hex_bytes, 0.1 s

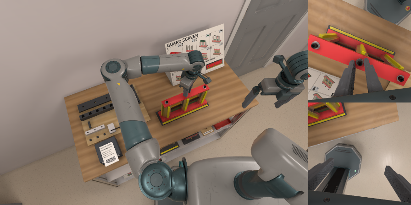R 436 706 352, 0 100 0, 100 0 -1, 128. L 155 869 514, 0 100 -1, -58 -1 -81, 22. Base. Camera 1084, -3 89 46, 100 3 0

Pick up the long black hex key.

8008008008008008000007E78147A280A7FA7A9D3F800800800
